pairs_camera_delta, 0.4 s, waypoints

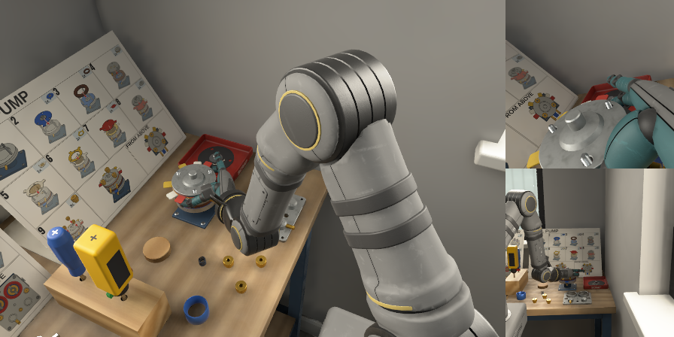R -119 28 785, -86 2 52, 40 -62 68, 81, tips -1 -8 100, 22 120 82, 3 87 105. Base. Camera 638, -3 -72 -69

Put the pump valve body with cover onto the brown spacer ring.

position x=+0 y=+1 z=+0 rotation rx=-0.1 ry=+0.1 rz=-0.1 thumb thumb_x=-16 thumb_y=-3 thumb_z=-5 index index_x=+0 index_y=+1 index_z=-1 middle middle_x=+0 middle_y=+21 middle_z=-6 | base forward=+0 left=+0 turn_left=+0.0
